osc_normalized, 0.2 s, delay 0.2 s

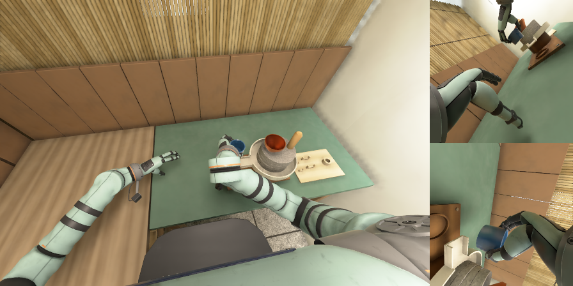R 393 -146 160, 29 -69 -66, 93 38 2, 49, tips 13 6 105, 18 68 105, 3 69 105. L 418 110 63, 29 -50 -82, -41 71 -58, 81, tips 13 10 103, 18 -89 104, 3 -89 105. Base. Camera 96 -12 618, 58 -11 -80, -17 -98 1

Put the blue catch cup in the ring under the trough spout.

[-0.025, 0.024, -0.212, 0.004, -0.002, -0.038, 0.14, 0.000, 0.000, 0.000, 0.000, 0.000, 0.000, 0.000, 0.000, 0.000, 0.000, 0.000, 0.000, 0.000, 0.000, 0.000, -1.00, 0.000, 0.000, 0.000, 0.000, 0.000, 0.000, 0.000, 0.000, 0.000, 0.000, 0.000, 0.000]
